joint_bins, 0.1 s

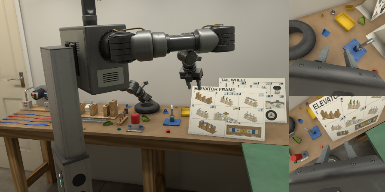R joints 92 30 -94 116 -71 -26 -32, 555 -129 1113, 45 21 -87, 42 -91 0, 45. L joints 28 48 -60 106 -7 -51 -108, 568 283 921, 74 -8 -67, -10 -99 0, 47. Torso joints 886. Base. Camera -381 -1099 1444, 51 81 -27, 84 -55 -5

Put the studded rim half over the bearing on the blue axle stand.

128 128 128 128 128 128 128 105 124 137 132 131 128 126 137 197 128 128 128 128
